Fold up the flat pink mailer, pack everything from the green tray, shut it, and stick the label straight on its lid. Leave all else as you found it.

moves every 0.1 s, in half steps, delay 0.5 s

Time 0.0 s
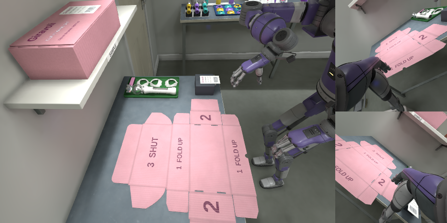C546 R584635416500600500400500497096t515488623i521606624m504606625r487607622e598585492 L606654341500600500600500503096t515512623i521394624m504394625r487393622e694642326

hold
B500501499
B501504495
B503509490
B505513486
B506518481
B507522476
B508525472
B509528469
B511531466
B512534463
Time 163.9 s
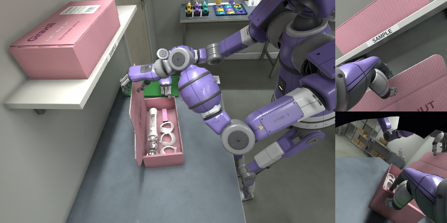C546 R492665431503594466506466406012t515528624i516567625m506544574r490540565e558630477 L462607382460591511592540507027t515473624i521431625m504431625r487430621e546616332

Lt500501502i500501501m500503501r500504500
Rt500504500i500495500 Lt499504503i500500502m500503501r500504500
Rt500504500i501495500 Lt500499501i500503501m500504501r500504500
Ri500495500 Lt500495500i500505500m500505500r500504500
Rt500503500i501495500 Lt500494500i500506500m500505500r500504500
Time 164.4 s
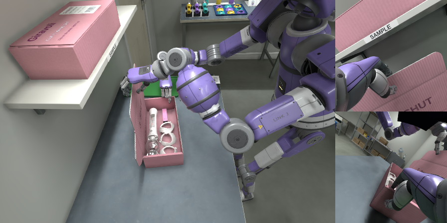C546 R492667431503594466506466406014t515527624i515568625m506543574r490540566e558631476 L462608382462592512593537507012t516463622i521437624m504435624r487435621e545616332

Rt499504500i500495500 Lt500494500i500506500m500506500r500504500
Rt500504500i501495500 Lt500495500i500506500m500505500r500505500
Rt500499500i500495500 Lt500494500i500507500m500506500r500505500
Rt500504499i500495499 Lt500495498i500505499m500502499r500506500
Rt502517494i503483493m500500498r500500498 Lt501482492i499511495m500504497r500506500
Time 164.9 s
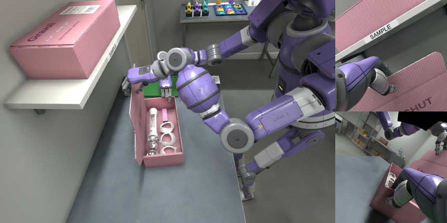C546 R492667431503594466506466406004t515533624i516560626m506544574r490540566e558631476 L462608382462592512593537507009t515465625i521440626m504441626r487440621e545616332

Rt503529488i505473486m500500497r500500497 Lt503470485i498517491m500506496r501506498
Rt504533484i506469482m500500497 L500500500t504466482i498517491m500508496
R500500500m500500497r500500497 Lr502507497
Rm500500497r500500497 Lt504469484m501508496r501506497
Rm500500497
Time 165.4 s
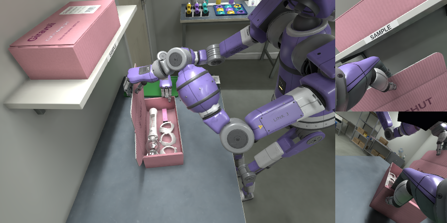C546 R492667431503594466506466406000t515534624i516556626m506544574r490540565e558631476 L462608382462592512593537507000t515461625i521446626m504446625r487447622e545616332

Rm500500497r500500497
hold
Ri506469482m500500497r500501497
hold
Rt504531485m500500497r500501498
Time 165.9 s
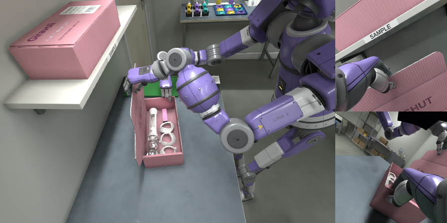C546 R492667431503594466506466406000t516537624i517555625m506544569r490540560e558631476 L462608382462592512593537507000t516459624i524447625m504447625r487447622e545616332

L501496502
hold
Rm500501498r500501499
Li496518491r502507497
hold
L508502499499500511500
L528508501498500530500i501517492
L543514502497498547500
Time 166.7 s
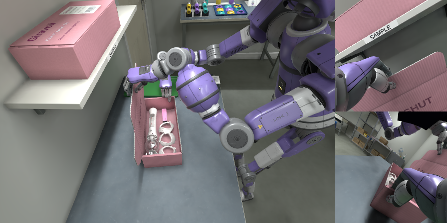C546 R492667431503594466506466406000t515537624i516555625m506544564r490541556e558631476 L462608383462592512593537507000t516459624i524447625m504447625r487447622e545616332

L545516502496498556500
L537522502496498556500
L530526500495498554500e573560477
L525530500496498556500e576558487
L521536499496498556500e576558500
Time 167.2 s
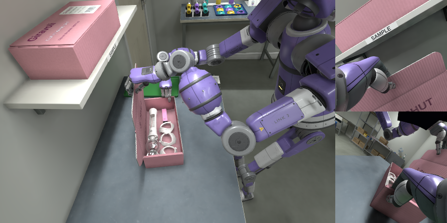C546 R492667431503594466506466406000t515537624i516555625m506545563r490542556e558631476 L465609383450586511587549506000t514459624i516446625m504447625r488447622e551623328

L516544499497498554500e574554513
L512552498496498550500e563544519
L506560500496498544500t504471485i503520491r500509495e544530517
L500566500496500533500
L496566499500500523500
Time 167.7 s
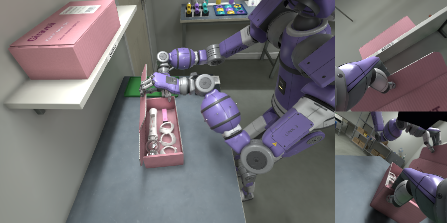C546 R492667431503594466506466406000t515537624i516555625m506545563r490542556e558631476 L473611383415552508552585504000t515458624i517445625m504446625r488446622e570639323

L491562499501500521500
Rt502518493i503481492 L491544499500500513500t502483493i501510496m500505498r501504498
Rt500502500i500498500 L496512499501500497500t500497499i499500500m500501500r500500501
Rt499499500i498501500 L502488499504500486500t500499499i499498500m500499500r500499500
Rt497499499i492501499 L504474501502500482500t500500499i499498500m500498500r500498500
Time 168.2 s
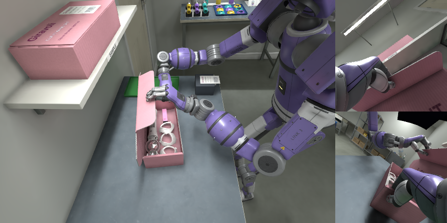C546 R492667431503594466506466406000t515537624i516555625m506545563r490542556e558631476 L476621383401516507516599501000t515457623i519446625m504445625r487446622e579645326

Rt498501499i497499499 L504472499502500482500t500498499m500500499r500500499
Rt499500500i499499499 L504472499502500482500t500499500m500500499r500500499
Rt499496500i499504499m500500501r500500501 L506474500502500482500t500505500i500495500m500495500r500494500
Rt500495500i499505499m500499505r500499505 L508474499501500483500t500513501i501489500m500489501r501489500
Rt500494500i499507499 L508474499501498485500t500508501i501493500m500494501r501493500
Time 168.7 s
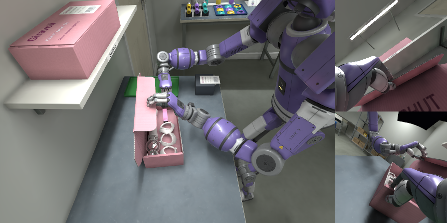C546 R493667431503594466506466406001t516535624i518558626m506545563r490542556e558631476 L476624384401512507512599501001t514460624i518444625m504444625r487444622e579645326

Ri499505500m500497505r500498506 L508474499501498485500t500510501i502491500m500493500r501493500
R501494502t500496501i500505501m500500505r500499505 L515474501501500485500t500504500i502498500m500498500r500498500e499500503
R500480506m500500505r500499505 L527474504502502487500t501509500i501494500m500493500r500494500
R500468513t500496500i500504500 L537476502502500487500t501504500i501499500m500498500r500498500
R499464515t500497500 L540476499502500487500t500508500i500494500m500494500r500493500
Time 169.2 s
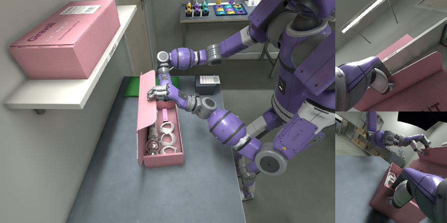C546 R492667431503594466506466406007t515531624i516561625m506544565r490542558e558631476 L478617383404527508527596502015t515467624i519436625m504436625r487436622e581646327

R498460518499506498500t500496500i499503500m500500502 L541480478502498480500t500503500i500498500m500498500r500497500
R497456522500516494500t500496500i499504500m500500502 L540488438505498466500t500506500i500495500m500495500r500495500e500478443
R498450530499532485500i500504500 L536498401508498455500t500503500i500498500e502462413
R498446539499550479500 L533504381508498449500t500503500i500497500m500497500r500497500e507448396
R498444543498564475500t500498500 L527512375512502447500e516436387
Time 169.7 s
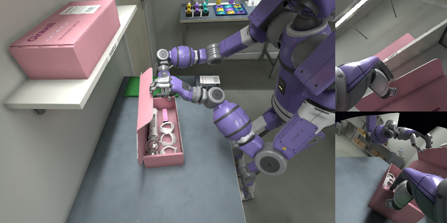C546 R492662432502594466506466406015t515526624i515568625m506543572r490540566e558629478 L485611384408539508539592504031t515476624i521430625m504430625r487430622e581646327

R498446545497568473500 L516518374515506446500
R496446544497568472500i500501500 L504526370519512445500
R496444544497568472500 L493530369526516445500
R496446544497568472500t501498500i500502500 L488534371531518447500
R496446546497568473500i500501500 L485534368533518447500
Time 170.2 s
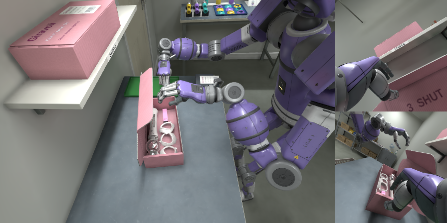C546 R491649440503594465477467409022t515521624i515573625m506543574r490540566e564628487 L495610363427567510568573509042t515482624i521425625m504425626r487424622e583636305

R497456535499554477500t500499500 L488524396526514459500
R498476520498530488500 L492510446516508478500
L497506486
hold
L501502504500500500500
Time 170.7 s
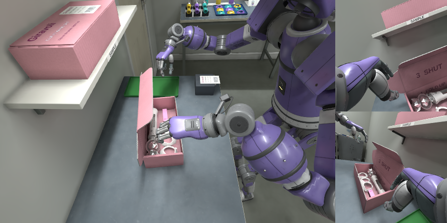C546 R491635452503592460422478442025t515519624i515575625m506543574r490540566e574625498 L495619329468589532595531509043t515482624i521424625m504424626r487423622e594613280

hold
R477496501491506492500 L482502496512500498500
R432486506470518481500 L442506484533502493500
R396480510453528474500 L407510475549504490500i500501500r500501500
R383480510448532471500 L396514474556504490500
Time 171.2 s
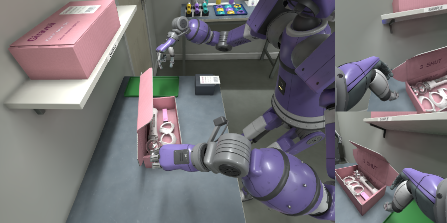C546 R490630455502591459411483458025t515519624i515575625m506543574r490540566e575624499 L494621319483589542599516506043t515482624i521424625m504424626r487423622e593610279

R391486501449532473500t500502500i500499500 L405518488552504491500t500498500m500501500r500502500
R412502477456528477500t501507499i501493499m500500499r500500499 L425530515542502492500t501492499i500503499m500502499
R441518463471520482500t500502500i500499500m499500500r500500501 L450536532528500495500t500498500i500501500m500501500
R470514474487510492500t500499500 L476524523m500501500
Rm500500501r500500501
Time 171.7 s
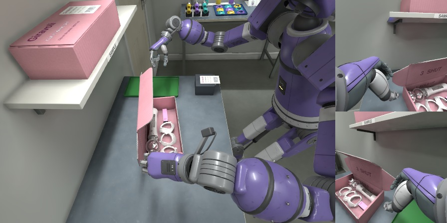C546 R476627456507579439404488474025t515519624i515575625m506543574r490540566e561621492 L482622317489576563599509507043t515482624i521424625m504424626r487424622e578614287

Lt500502500
hold
L499502498
hold
R500502500
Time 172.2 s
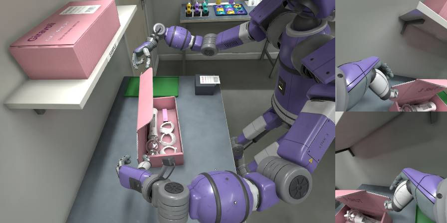C546 R459627450505557418400499493022t515521624i515573625m506543574r490540566e551620483 L468627321494557582600502506038t515479624i521426625m504426625r487425622e566616297

hold
hold
R498500501
hold
R500500500t500502500i500499500 Lt500499500i500501500m500502500r500502500
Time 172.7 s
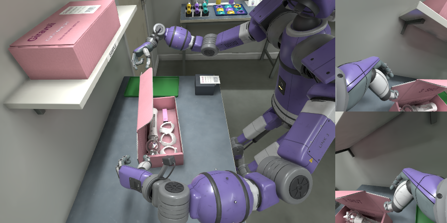C546 R459627451505558418400499493024t515520624i515574625m506543574r490540566e552620483 L468627320493557582600502507040t515480624i521426625m504426625r487425622e566616297

R501506491t500504500i500497500r500500499 L499506511t500497500i500502500m500501500
R502514480t500501500i500499500 L499514522t500499500i500501500m500501500
R503522472i500499500 L498522530t500499500i500502500m500501500r500504500
R502522470t500505499i500495499m500500499 L497522528t500495499i500503499m500502499r500506500
R502522470t500500501i499500500m500501500 L498520530t500499500i500501500m500501500r500501500
R500518470t500504500i500496500 L497518528t500496500i500504500m500505500r500503500
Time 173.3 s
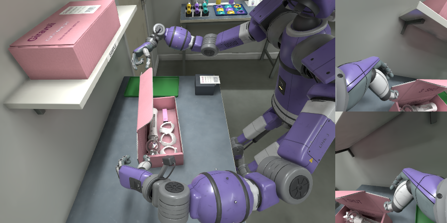C546 R459627451505558418400499493023t515520624i515574625m506543574r490540566e552620482 L468627320493557582600502507039t515480624i521426625m504427625r487426622e566616297

R502514480t500503501 L498514520
R501506491i500496500 L499506509t500497500i500504500
Rt500506499i500495499m500500499 Lt500495499
Rt501513496i501488497m500500497r500500497 L500500500t500501500i501500500m500501500r500502500
Rt501517495i502484496 Lt500497500i500504500m500505500r500505500
